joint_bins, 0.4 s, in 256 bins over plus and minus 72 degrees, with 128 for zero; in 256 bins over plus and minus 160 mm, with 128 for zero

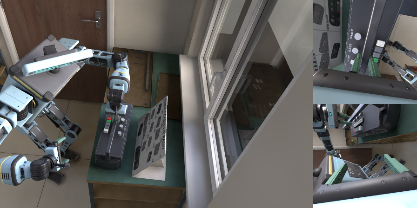R joints 107 89 -67 110 149 -80 -4, 394 -328 232, -5 85 -52, 37 -47 -80, 108. L joints 133 9 -88 82 -80 95 -1, 518 -14 183, 0 -1 -100, -96 -27 0, 21. Torso joints 341. Base. Camera 939 -900 1461, -15 65 -75, 92 36 13

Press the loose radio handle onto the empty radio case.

128 128 128 128 128 128 128 251 127 129 128 129 127 127 127 26 128 128 128 128
